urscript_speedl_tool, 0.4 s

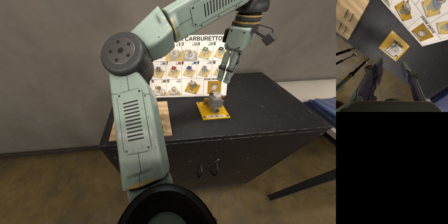R 218 218 414, 1 100 0, 70 -1 71, 46. Camera 423, 0 71 71, 100 0 0

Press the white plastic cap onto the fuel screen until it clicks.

halt
